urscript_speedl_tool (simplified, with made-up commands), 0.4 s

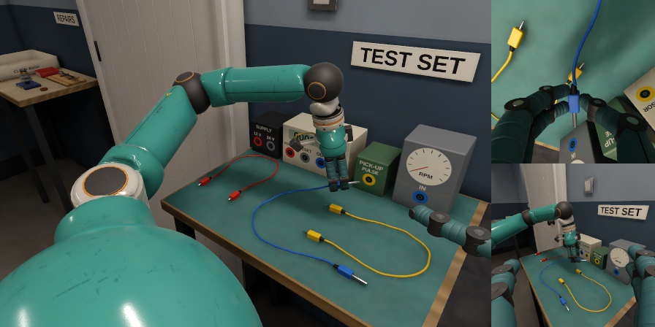R 245 229 287, -23 7 97, 97 -3 23, 126, tips 0 -75 146, 12 74 147, -12 74 147. L 182 423 622, 21 98 6, 7 -7 99, 8, tips 0 14 145, 12 -11 147, -12 -11 146. Base. Camera 514, -2 51 86, 100 5 0

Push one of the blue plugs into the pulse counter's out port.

right: speedl(in_tool([0.000, 0.000, 0.000, 0.00, 0.00, 0.00]), a=5)
right: rq_move(0)
right: set_thumb([0.000, 0.000, 0.000])
right: set_index([0.000, 0.000, 0.000])
right: set_middle([0.000, 0.000, 0.000])
left: speedl(in_tool([0.114, 0.196, 0.013, 0.05, 0.19, -1.26]), a=5)
left: rq_move(255)
left: set_thumb([0.000, 0.000, 0.000])
left: set_index([0.000, 0.000, 0.000])
left: set_middle([0.000, 0.000, 0.000])
set_base([0.000, 0.000, 0.000])
